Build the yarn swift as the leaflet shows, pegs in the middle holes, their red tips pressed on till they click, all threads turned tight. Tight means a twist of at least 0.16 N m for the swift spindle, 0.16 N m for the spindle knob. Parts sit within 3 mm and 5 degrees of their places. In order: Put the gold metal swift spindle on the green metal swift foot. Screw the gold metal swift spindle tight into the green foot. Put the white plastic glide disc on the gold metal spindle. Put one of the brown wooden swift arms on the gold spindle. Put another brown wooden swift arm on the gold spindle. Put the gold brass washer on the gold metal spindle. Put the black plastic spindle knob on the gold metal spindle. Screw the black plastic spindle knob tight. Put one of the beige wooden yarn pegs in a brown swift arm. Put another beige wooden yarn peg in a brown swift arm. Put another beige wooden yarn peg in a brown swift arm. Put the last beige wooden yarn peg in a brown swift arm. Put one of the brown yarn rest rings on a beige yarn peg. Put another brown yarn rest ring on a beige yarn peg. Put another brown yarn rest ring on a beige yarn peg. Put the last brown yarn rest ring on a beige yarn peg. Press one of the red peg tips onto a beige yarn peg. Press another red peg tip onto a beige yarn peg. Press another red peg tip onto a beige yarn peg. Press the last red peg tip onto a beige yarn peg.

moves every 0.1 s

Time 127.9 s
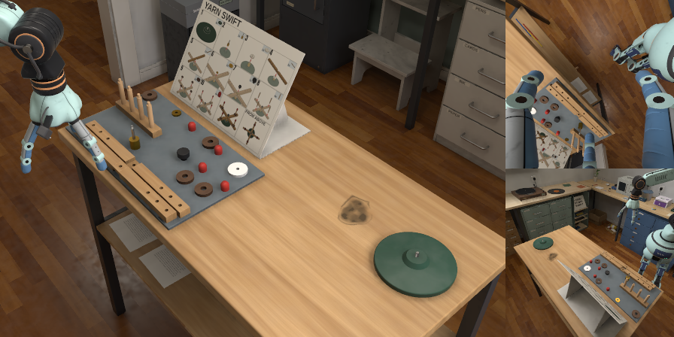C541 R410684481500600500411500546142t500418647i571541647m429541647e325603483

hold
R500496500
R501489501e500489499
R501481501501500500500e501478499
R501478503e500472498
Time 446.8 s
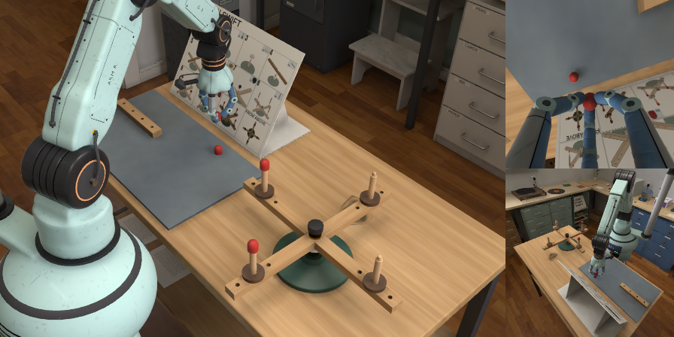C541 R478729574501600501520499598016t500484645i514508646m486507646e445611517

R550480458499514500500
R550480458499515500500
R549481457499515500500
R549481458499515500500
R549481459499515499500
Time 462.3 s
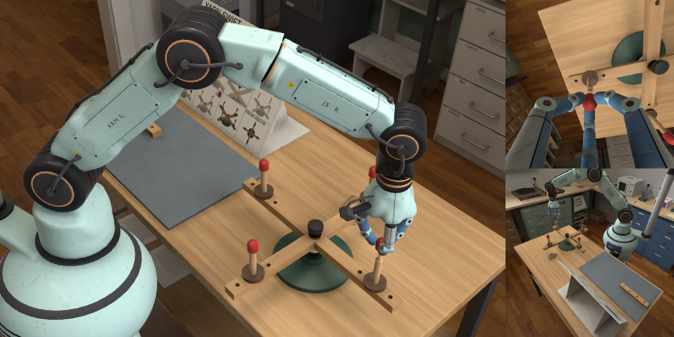C541 R560705440501600500505500600016t500484646i514508646m485508646e479614456

R501505500
R501511500
R501513500
R501513500
R502512498503500502500
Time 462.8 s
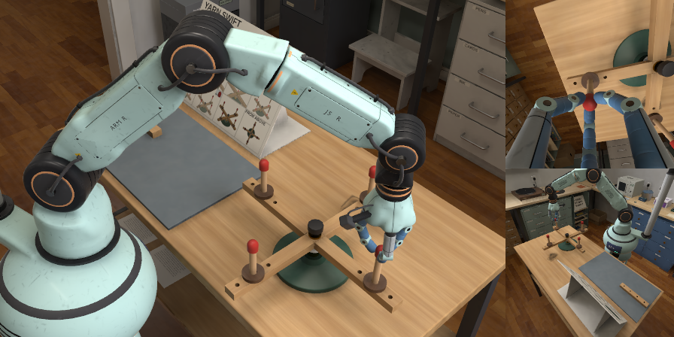C541 R560711440500600500505500600016t500484646i514508646m485508646e481616455

R503510496505500504500
R502507497
R501503499
hold
hold
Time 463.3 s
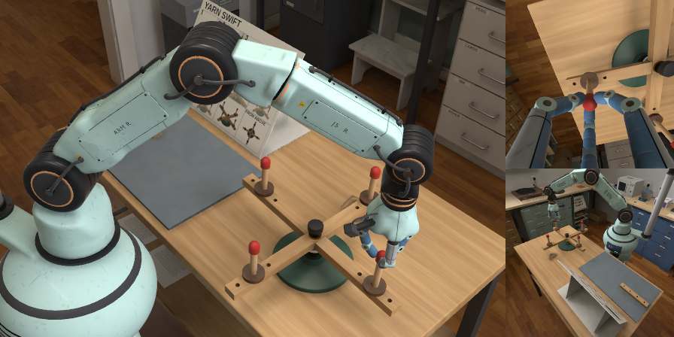C541 R561713439497600504506496600016t500484646i514508646m485508646e484619453

hold
R500505500t500517491i476488484m523489486
R500509500t500525484i467482473m533484475
R500510500t500526483i466481471m534483473
R500510500
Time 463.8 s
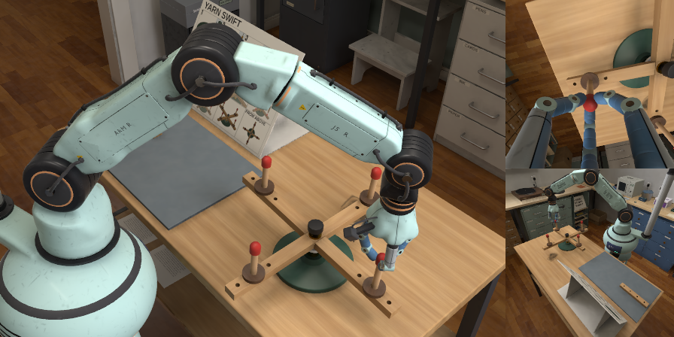C541 R561715439497600504505496600015t500486645i514508645m486508645e484620453

R500510500
R500510500t500525485
R499510501
hold
hold
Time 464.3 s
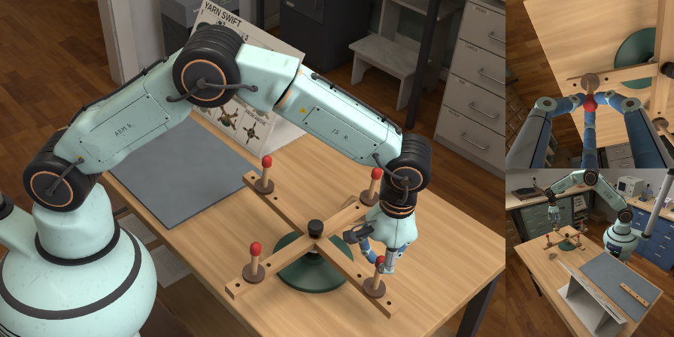C541 R561717439498600504505496600014t500486644i514508645m486508645e485621453

hold
R500506500
R500504500t500513493i480490488m519490489
R499499501t500500499i499500500m501500500
R499495502499500500500t500498500i502501500m498501500
R498492503498500499500t500496500i503502500m497502500
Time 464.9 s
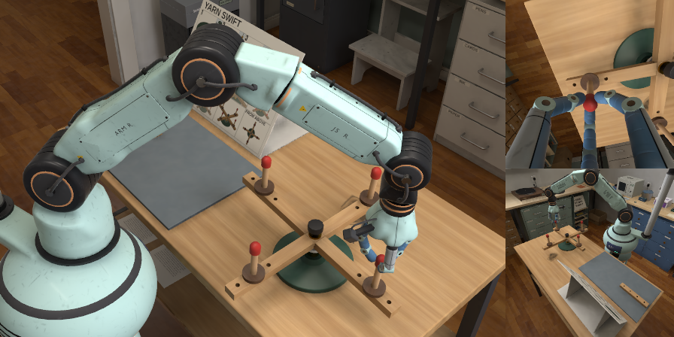C541 R561716439497600504505496600017t500484645i515508646m485509646e484620454

R497492502497500498500t500494501i505503500m495503500
R498495501498500498500t500493501i506504500m495503500
R500498501499500499500t500495501
R500499501t500497501i502501501m498501501
hold
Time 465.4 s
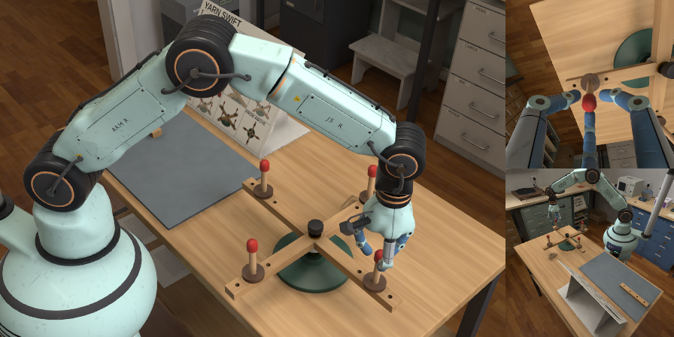C541 R560714440500600500505500600033t500476646i522513646m479512646e482617455

hold
hold
hold
hold
hold
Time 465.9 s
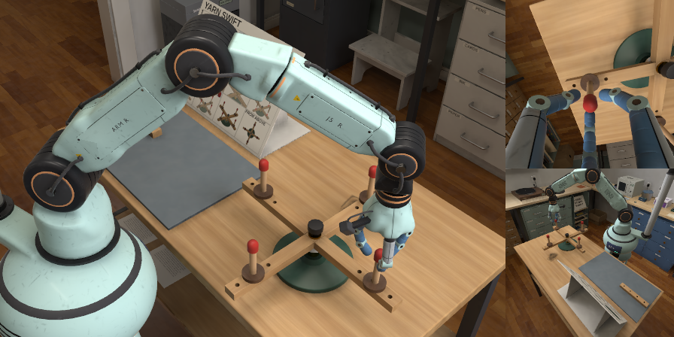C541 R560714440500600500505500600033t500475646i521512647m478513647e482617455

hold
hold
hold
R500493500t500488500i510506500m490506500
R499485500t500487500i512507500m489506500
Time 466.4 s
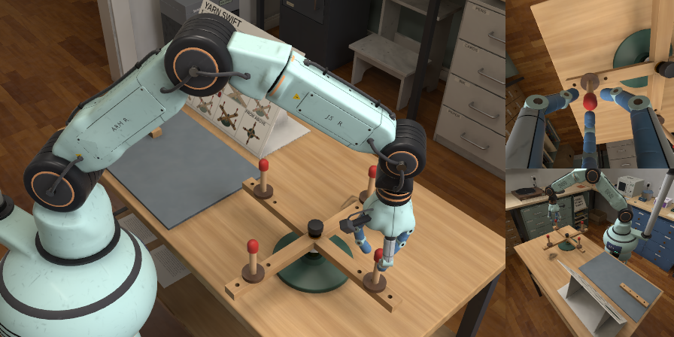C541 R560711440500600501505500600044t500469647i526515647m474515647e482617455

R493475501
R485469502
R469468505
R456472507499500500500
R456478507
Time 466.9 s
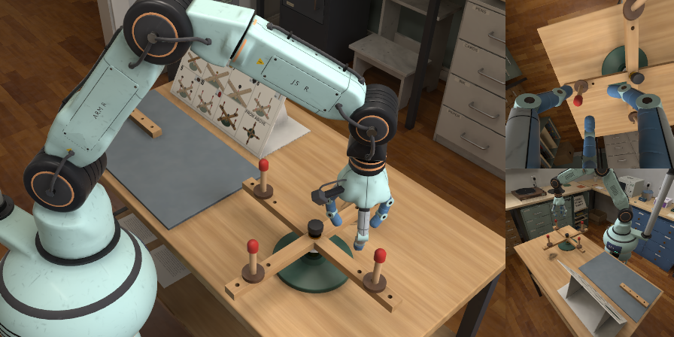C541 R548698442501600500505500600059t500463646i533519647m467519647e468605458

R464484506
R476490504
R486495502
R493498501
hold
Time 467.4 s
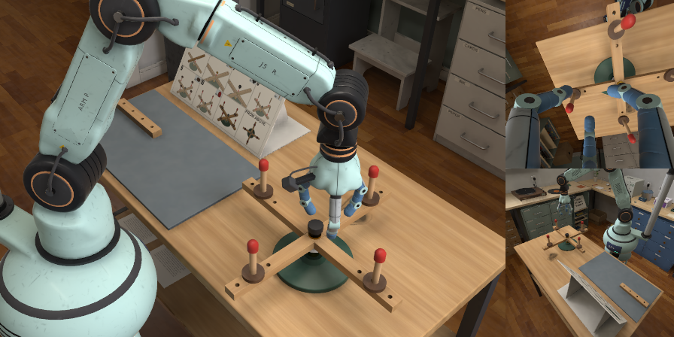C541 R535692444501600500505500600059t500462646i533519647m467519647e456598461

hold
hold
hold
hold
hold
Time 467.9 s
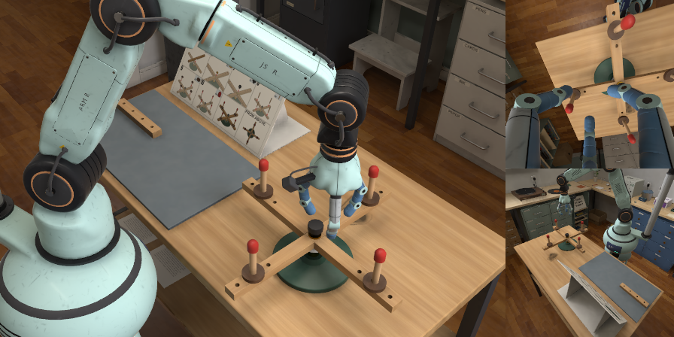C541 R535692444500600500505500600059t500462646i533519647m467519647e456598461

hold
hold
hold
hold
hold
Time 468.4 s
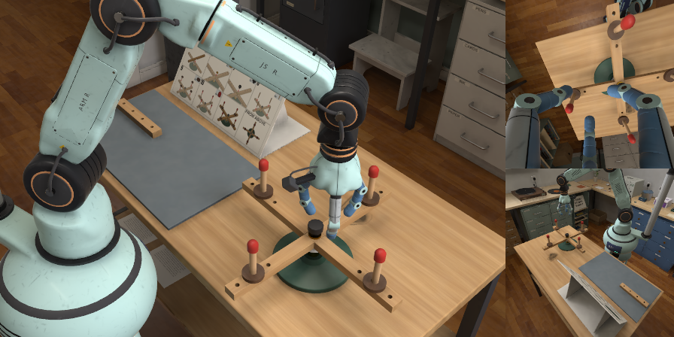C541 R535692444500600500505500600059t500462646i533519647m467519647e456598461

done
